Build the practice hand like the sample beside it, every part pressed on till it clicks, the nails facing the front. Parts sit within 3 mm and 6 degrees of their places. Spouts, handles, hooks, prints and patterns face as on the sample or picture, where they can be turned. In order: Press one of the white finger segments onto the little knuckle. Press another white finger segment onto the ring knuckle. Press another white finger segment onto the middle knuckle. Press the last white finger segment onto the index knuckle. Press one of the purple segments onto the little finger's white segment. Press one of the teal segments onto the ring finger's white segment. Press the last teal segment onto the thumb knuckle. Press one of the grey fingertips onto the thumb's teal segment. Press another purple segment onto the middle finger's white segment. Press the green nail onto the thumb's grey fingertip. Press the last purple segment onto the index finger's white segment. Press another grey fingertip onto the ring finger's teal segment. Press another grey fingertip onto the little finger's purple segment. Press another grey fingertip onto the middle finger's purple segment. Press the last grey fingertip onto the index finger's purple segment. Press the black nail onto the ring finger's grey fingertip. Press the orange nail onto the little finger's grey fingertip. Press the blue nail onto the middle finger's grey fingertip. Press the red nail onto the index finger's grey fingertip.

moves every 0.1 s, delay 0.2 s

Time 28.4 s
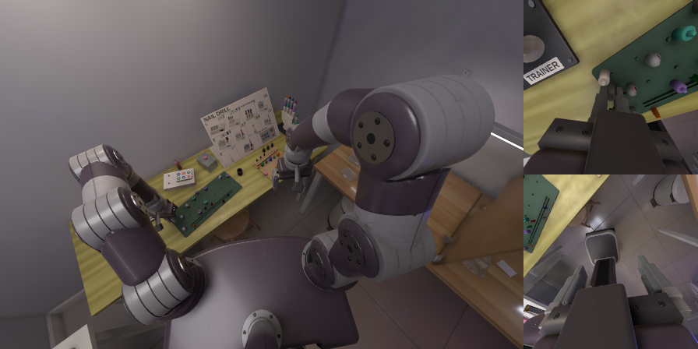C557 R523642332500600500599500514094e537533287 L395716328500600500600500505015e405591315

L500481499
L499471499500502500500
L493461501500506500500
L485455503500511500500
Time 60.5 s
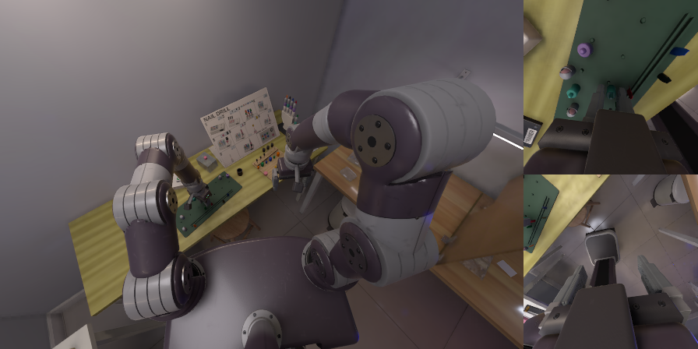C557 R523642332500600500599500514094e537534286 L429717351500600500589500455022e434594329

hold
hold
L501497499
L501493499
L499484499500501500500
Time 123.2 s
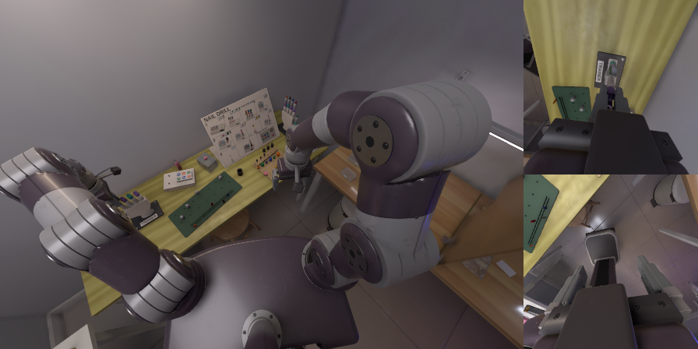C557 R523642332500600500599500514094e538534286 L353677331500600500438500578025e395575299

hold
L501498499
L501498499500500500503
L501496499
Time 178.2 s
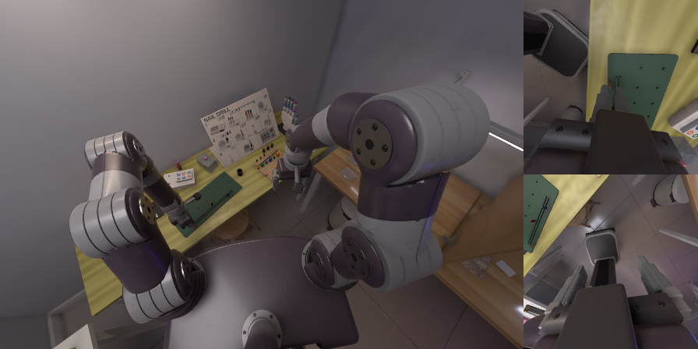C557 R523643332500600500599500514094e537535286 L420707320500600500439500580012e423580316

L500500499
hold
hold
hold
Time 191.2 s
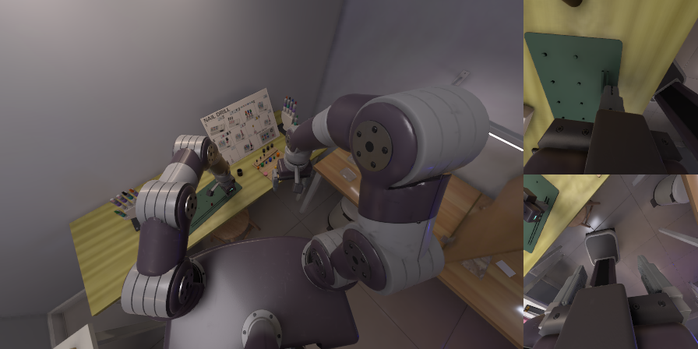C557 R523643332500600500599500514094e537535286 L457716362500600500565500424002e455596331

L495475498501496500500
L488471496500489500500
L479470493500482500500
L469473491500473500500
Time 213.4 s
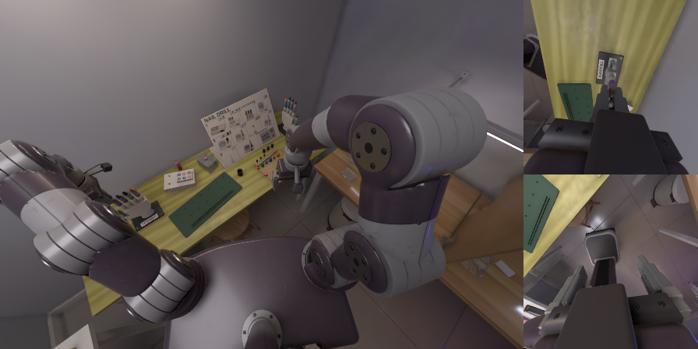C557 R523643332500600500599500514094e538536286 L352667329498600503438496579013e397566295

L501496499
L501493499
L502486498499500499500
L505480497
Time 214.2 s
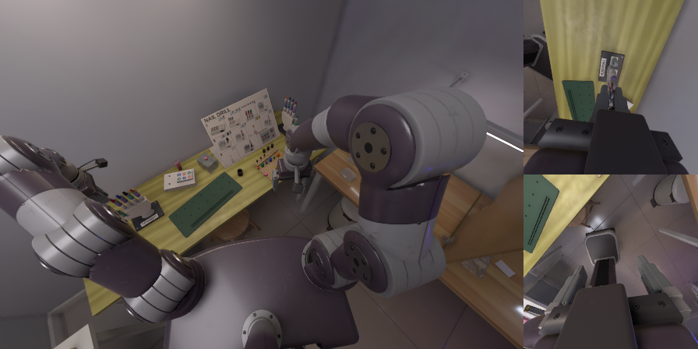C557 R523643332500600500599500514094e538536286 L355658327499600502438498579013e401559292

L539492471
L539493471
L533494476
L526496481
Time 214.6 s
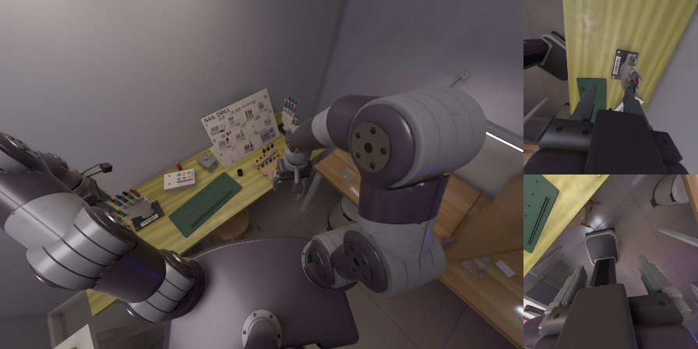C557 R523643333500600500599500514094e538536286 L369654317500600501438499579051e411548285

L516498488
L508499494
L504499497
hold
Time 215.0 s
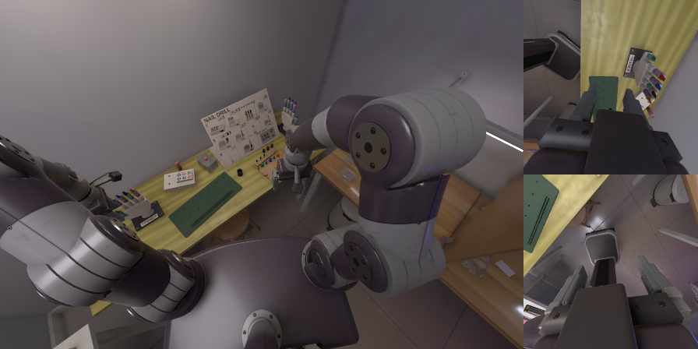C557 R523643333500600500599500514094e537536286 L377653310500600501438499579051e416545282

hold
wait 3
L500500500
hold
hold
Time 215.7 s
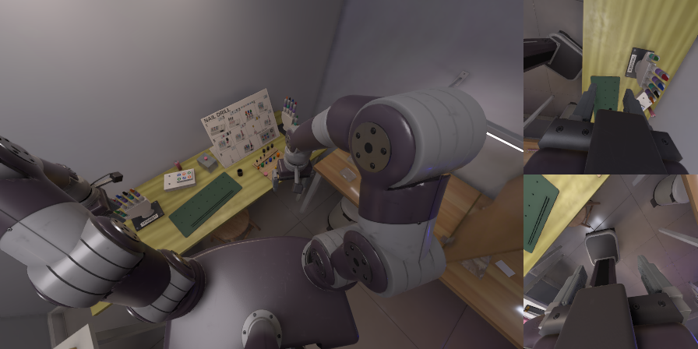C557 R523643333500600500599500514094e537536286 L378653310500600501438500579051e416545282

hold
hold
hold
hold
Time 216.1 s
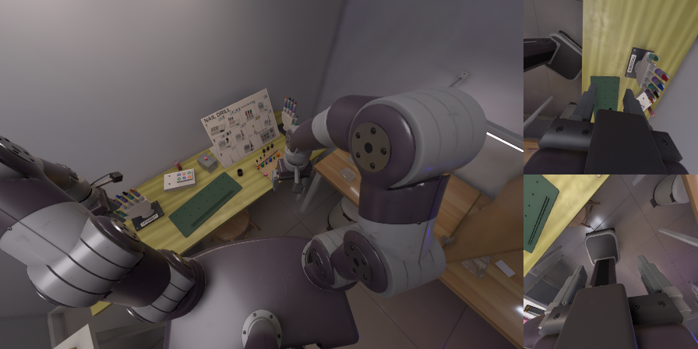C557 R523643333500600500599500514094e537536286 L378653310500600501438500579051e416545282

hold
hold
hold
hold
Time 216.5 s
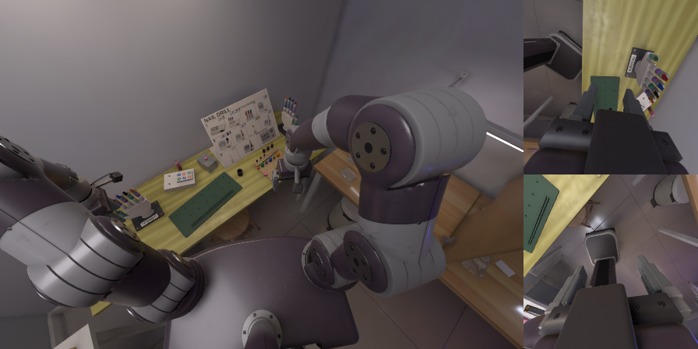C557 R523643333500600500599500514094e537536286 L378653310500600501438500579051e416545282

done
